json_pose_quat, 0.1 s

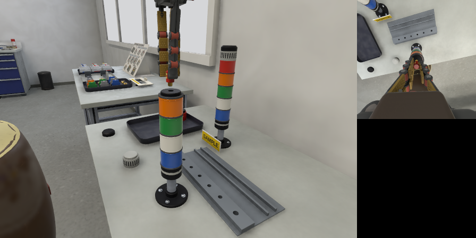R 415 -265 340, -1 1 -100, -56 -83 0, 16. Camera 93 -549 405, 71 58 -39, 63 -77 1
{"arm": {"position": [0.415, -0.265, 0.340], "rotation": [0.003, -0.956, 0.293, 0.006], "gripper": 0.016}}

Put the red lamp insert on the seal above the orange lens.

{"arm": {"position": [0.414, -0.265, 0.338], "rotation": [0.003, -0.956, 0.294, 0.006], "gripper": 0.000}}
